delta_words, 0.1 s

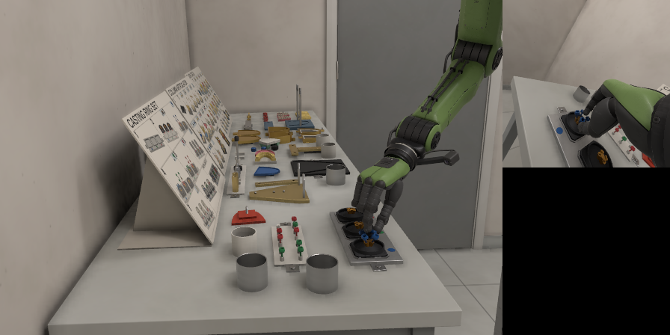R 211 353 776, -28 92 -27, -70 -39 -60, 8, tips 15 31 124, 15 63 125, 6 44 72, -10 40 66. Base. Camera 406, -1 28 96, 100 4 0

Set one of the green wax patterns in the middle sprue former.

R left 6 up 21 away 2 tipaway 4 ccw 3 tipleft 3 close 1t500500500i500500500m500500501r500500500 B500500500
